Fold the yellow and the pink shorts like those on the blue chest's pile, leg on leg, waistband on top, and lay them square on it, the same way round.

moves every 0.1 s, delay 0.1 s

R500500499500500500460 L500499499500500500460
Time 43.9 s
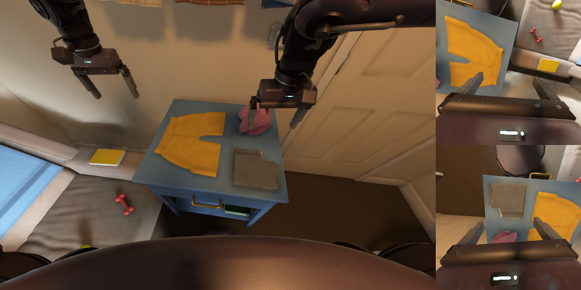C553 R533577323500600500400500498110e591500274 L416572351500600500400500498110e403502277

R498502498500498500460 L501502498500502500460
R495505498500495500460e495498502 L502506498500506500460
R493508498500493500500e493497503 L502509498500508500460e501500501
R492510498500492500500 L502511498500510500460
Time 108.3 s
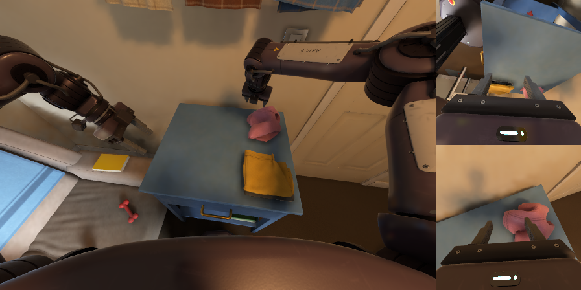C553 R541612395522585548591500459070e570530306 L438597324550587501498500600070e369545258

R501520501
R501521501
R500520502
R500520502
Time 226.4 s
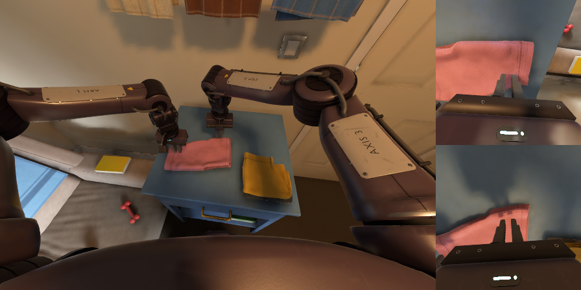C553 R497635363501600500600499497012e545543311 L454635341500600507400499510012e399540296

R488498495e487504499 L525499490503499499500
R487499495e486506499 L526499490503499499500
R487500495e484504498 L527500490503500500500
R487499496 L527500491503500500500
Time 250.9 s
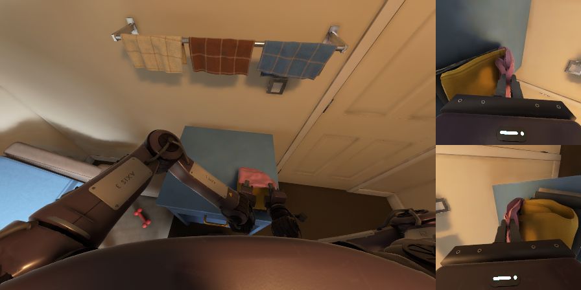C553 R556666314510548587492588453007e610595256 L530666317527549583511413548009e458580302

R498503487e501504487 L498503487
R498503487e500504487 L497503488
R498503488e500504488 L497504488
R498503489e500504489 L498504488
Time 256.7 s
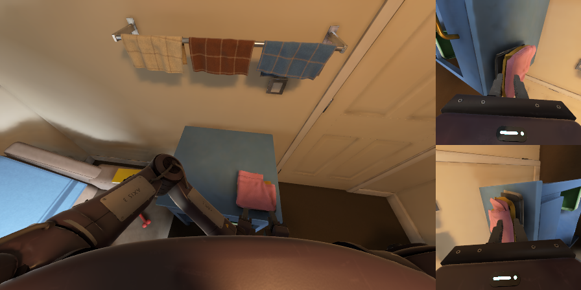C553 R552672284510557582491582444024e608599222 L526673287527557578512418556024e456595295

R498487492492500501500e509486493 L498487492492500501500
R498484494492500501500e509485493 L499484494491500501500
R499484496492500501500e508485493 L499483496492500500500
R499485497492500501500e507486494 L499484497493500500500
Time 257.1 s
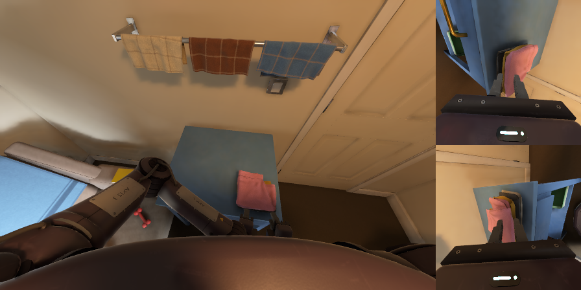C553 R552666282509567574490574434024e612592218 L525666285526567570513426566024e445599294

R499486498493500500500e506489495 L499487498493500501500
R499491499496500500500e503494497 L499492499
R499497499
hold
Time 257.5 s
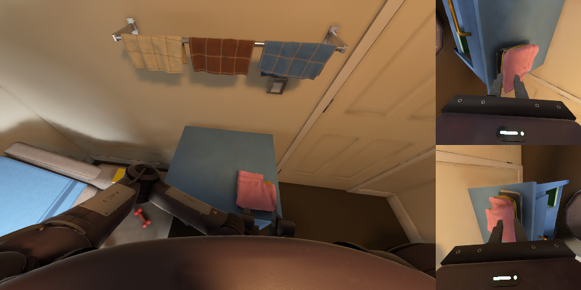C553 R552663282509572569490570429024e613590217 L525663285525572565514431571024e439602292

hold
hold
hold
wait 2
R499500500
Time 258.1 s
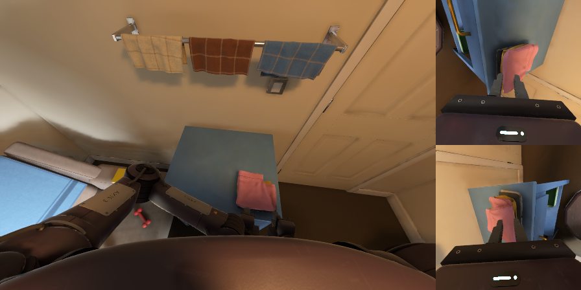C553 R552663282509572569490570429024e613590217 L525663285525571565514431571024e439602292

hold
hold
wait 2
Le497495504
hold
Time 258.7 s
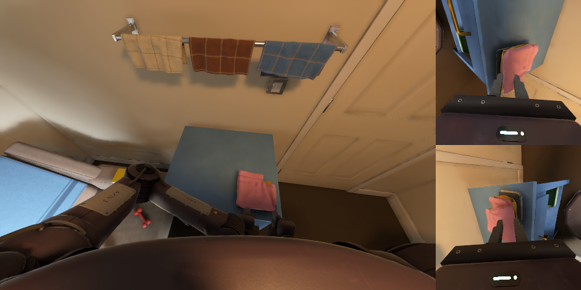C553 R552663282509572569490570429024e613590217 L525663285525571565514431571024e439601293

Le497494505
R499499499
Le498494505
hold
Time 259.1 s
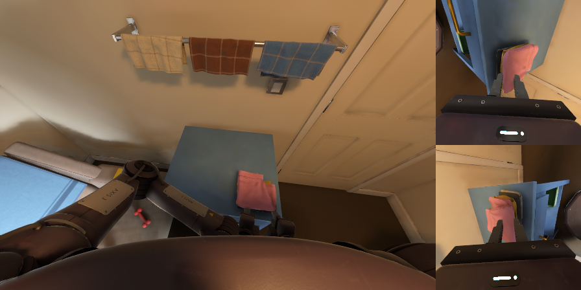C553 R552663282509572569490570429024e613590217 L525663284525572565514431571024e438599294

hold
Le502495503
R500499499500500500540 L499499499500500499540
R503498500500500500540 L494498501498500500540
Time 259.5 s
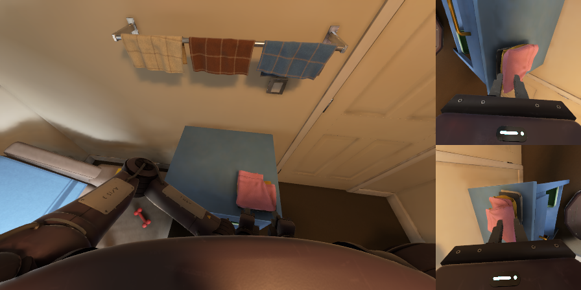C553 R552663282509572569490570429024e613590217 L525663285525572565514431571024e438598295

R507497501500500500540 L488497503496500500540
R511495501500500500540 L484496504495500500540
R513495501500500500540 L483496504494499500540
R515495502500500500540 L481495505492499501540
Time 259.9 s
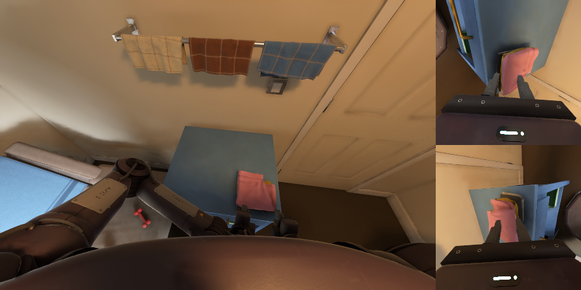C553 R556662283509572569489570429046e617584220 L520662286525576560514435575053e427599293

R517494502500500500540 L480495506492500501540
R518493502500500500540 L478494506492499500535
R518493502500500499529 L477493506491499500500
R518493503 L477493507491499500500
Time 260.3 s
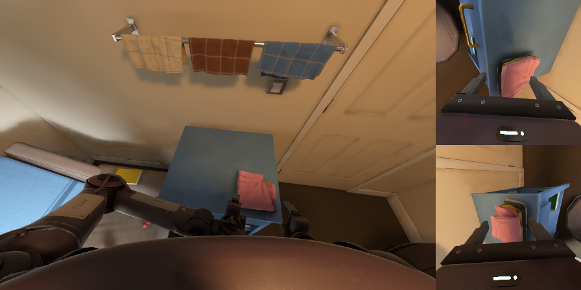C553 R564659284509572569490570429103e623573227 L512659289523583550513446583109e408608276

R518493503501500500500 L478494507492499501500
R518494502 L479494507493499501500
R518494502 L478494507493499500500
R518494503 L478493508492499500500
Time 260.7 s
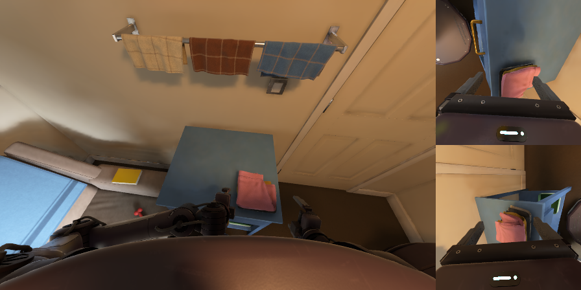C553 R572657285509571570490570429110e626561235 L502657292522589539513458590110e404619244

R519493503 L476493508491499501500e539516422
R521493503 L474492509491498501500e551509434
R521492503 L473492509491498501500
R521492503 L473492509491498502500
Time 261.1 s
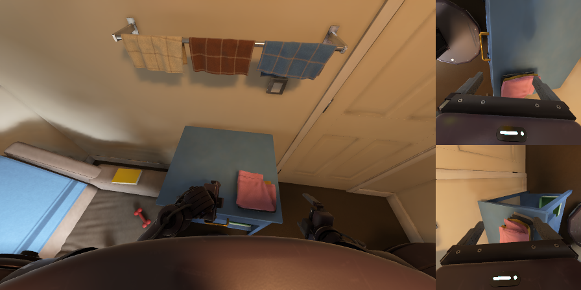C553 R583653288509571570490570429110e626549245 L490653297521595524513473595110e427623213

R520493503 L475492508491499501500
R519494503 L476492508491499501500
R518493503 L478492507491498501500e533502511
R516493502 L480492507492498501500e523503516
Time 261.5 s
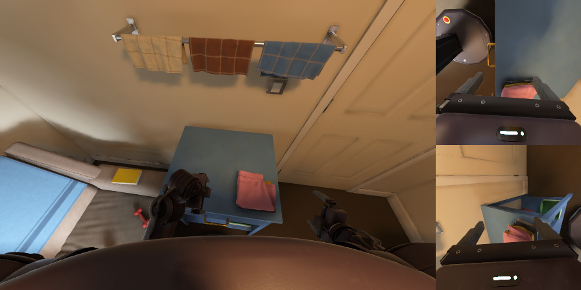C553 R590651289509571569490570429110e624538252 L480651299519597512512485598110e447623210

R515494502 L481493507493499501500e514504519
R514495502 L483493505493499500500e505505520
R512495501 L485494504494499500500e499506519
R510495501 L488495503495500501500e496505516
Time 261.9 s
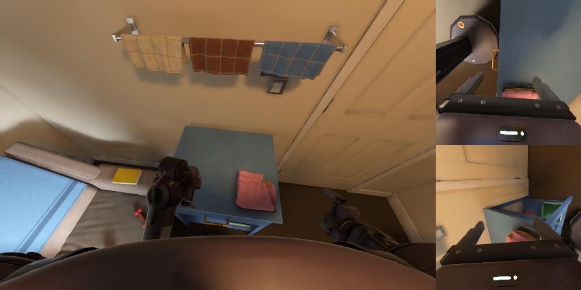C553 R597649290508571569490570429110e621532256 L472648302518598501510497599110e451624217

R505497500 L493497501e496503510
Le498501504
L499499499
hold
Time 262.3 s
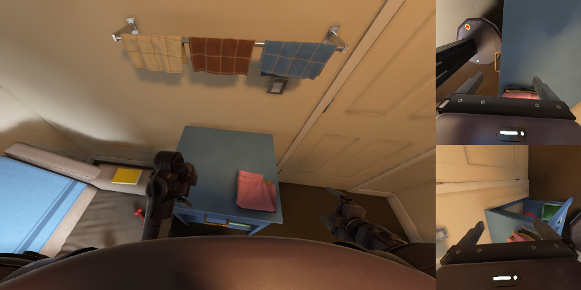C553 R600648290509571569490570429110e621531256 L470647303517598498511500599110e450625220

R499499499
hold
hold
L499500499
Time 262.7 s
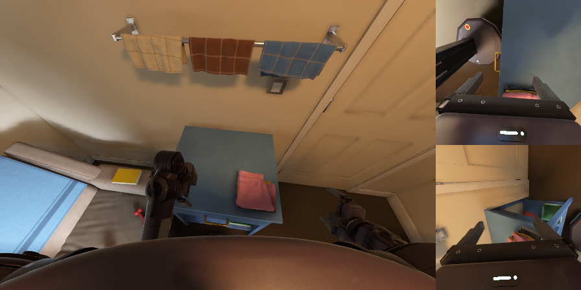C553 R600648290509571569490570429110e621531256 L470647303517598498511500599110e450625220

hold
hold
hold
hold
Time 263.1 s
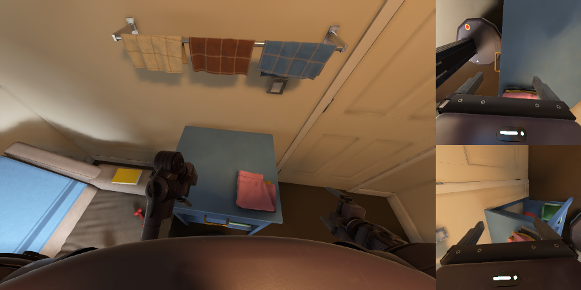C553 R600648290509571569490570429110e621531256 L470647303517598498511500599110e450625220

done
